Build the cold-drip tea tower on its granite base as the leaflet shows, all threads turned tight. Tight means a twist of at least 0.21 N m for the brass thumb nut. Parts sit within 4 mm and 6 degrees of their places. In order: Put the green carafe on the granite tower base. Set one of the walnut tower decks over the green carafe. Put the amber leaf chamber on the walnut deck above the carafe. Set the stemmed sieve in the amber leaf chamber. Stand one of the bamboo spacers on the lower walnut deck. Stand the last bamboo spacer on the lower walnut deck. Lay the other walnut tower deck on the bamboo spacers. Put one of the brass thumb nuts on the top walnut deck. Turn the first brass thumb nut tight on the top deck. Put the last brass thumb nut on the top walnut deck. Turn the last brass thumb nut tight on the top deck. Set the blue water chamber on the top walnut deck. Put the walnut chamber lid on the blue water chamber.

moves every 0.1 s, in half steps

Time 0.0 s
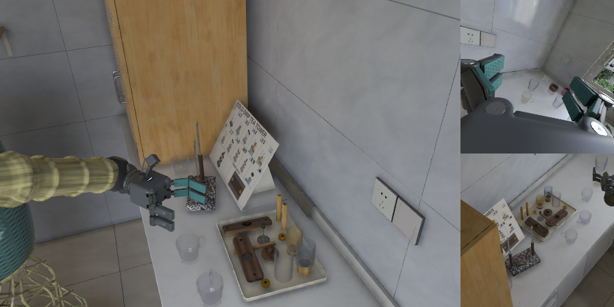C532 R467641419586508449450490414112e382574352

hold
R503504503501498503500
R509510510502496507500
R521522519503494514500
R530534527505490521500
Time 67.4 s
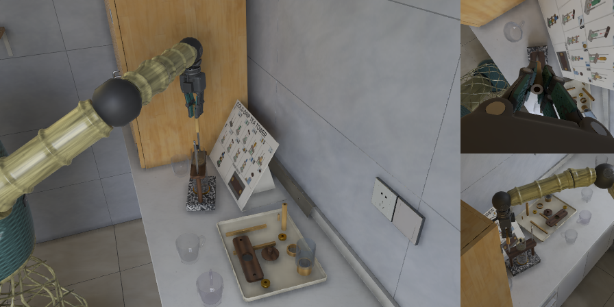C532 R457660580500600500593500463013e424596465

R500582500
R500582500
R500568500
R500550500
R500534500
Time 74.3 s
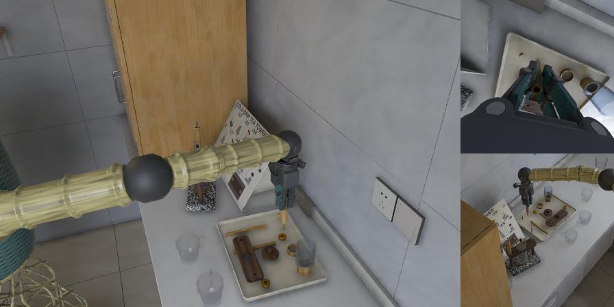C532 R533712509499600500535500406013e442630435

R468410516
R448418523
R435430530501500498500
R428436532
R425438533
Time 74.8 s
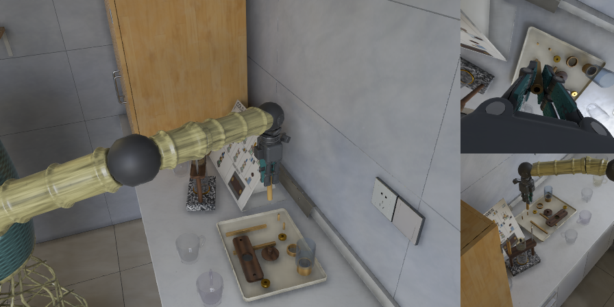C532 R518691516501600500536500407013e437613429

R424440535
R424440535
R424440535500500500500
R425440533
R424440535502502501500
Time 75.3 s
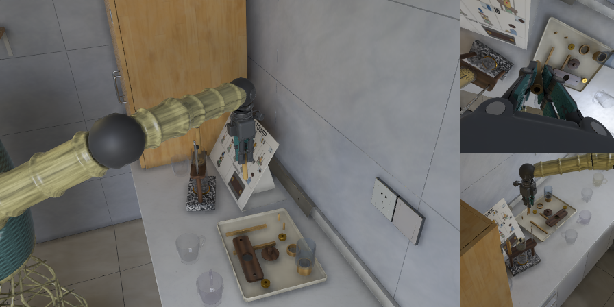C532 R498674525502600500536500407013e431598426

R424438535
R422438534500500500500
R424440535
R424440535500500500500
R427440534
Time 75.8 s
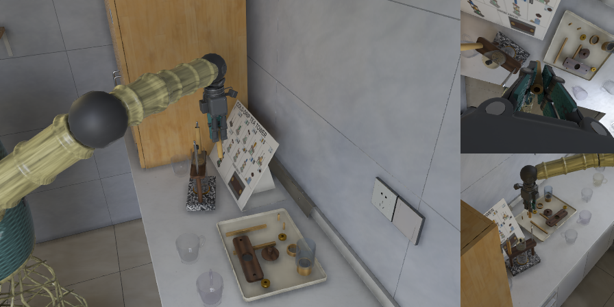C532 R477658535502600501535500406013e424586426

R425440533500500500500
R425442533
R429452533500500500500
R440470528
R463498518
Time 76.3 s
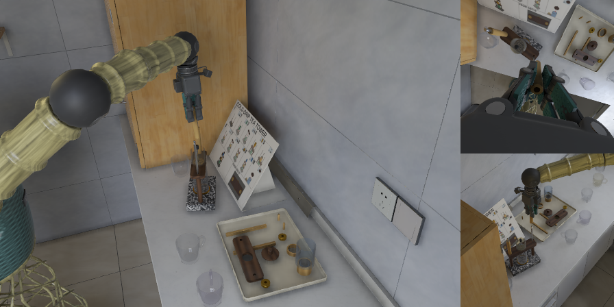C532 R458644543503600501535500406013e417576429

R486518508
R500518500502500501500
R501508498
hold
hold
